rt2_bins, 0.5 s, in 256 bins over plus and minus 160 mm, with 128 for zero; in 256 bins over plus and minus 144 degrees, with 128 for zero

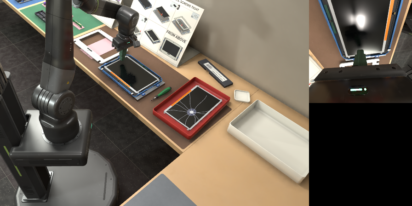R 303 348 51, -15 5 -99, -76 -65 8, 0. Base. Camera 369 -765 900, 7 69 -72, 100 -4 5

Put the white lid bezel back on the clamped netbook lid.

0 100 142 114 126 122 129 255 128 128 128
